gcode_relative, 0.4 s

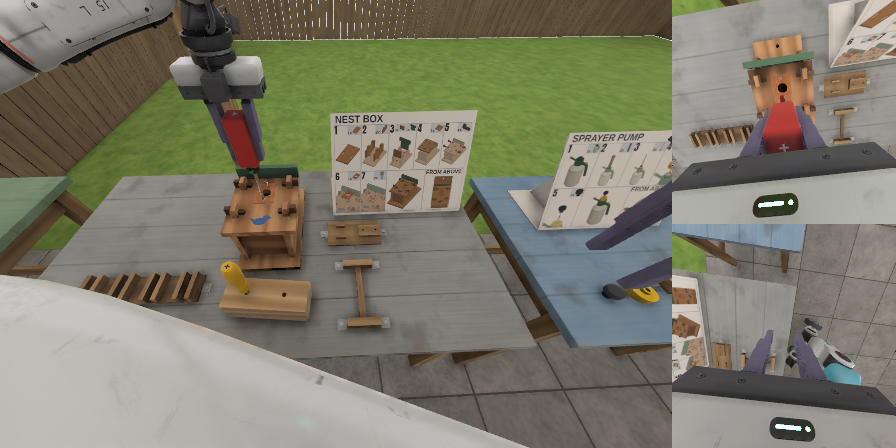R 368 -264 327, 0 0 -100, -95 -32 0, 40. L 482 323 283, 0 0 -100, 34 -94 -1, 42. Base. Head 17 52. Camera 141 22 564, 59 18 -78, 29 -96 0

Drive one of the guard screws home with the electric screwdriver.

T2 G91 G1 X0.0 Y-0.1 Z-2.2 A0.0 B0.0 C0.0 S31.8
